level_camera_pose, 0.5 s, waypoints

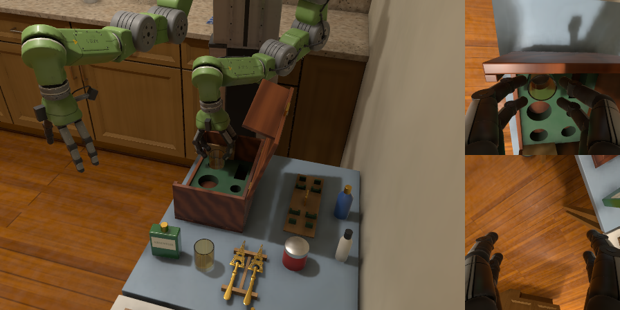R -366 569 749, 0 100 0, 72 0 -70, 126, tips 18 -74 147, 18 74 147, -18 74 147, -18 -74 147. L -24 704 935, 10 99 -3, 96 -11 -25, 46, tips 18 31 146, 18 -31 146, -18 -31 146, -18 31 146. Base. Camera 1570, 2 61 79, 100 -3 0
R409642437500600500572500430126t500500500i500500500m500500500r500500500 L494676484510599497596489475046t500500500i500500500m500500500r500500500 B500500500

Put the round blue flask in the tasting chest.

L486639457513599493599487499047t500501500
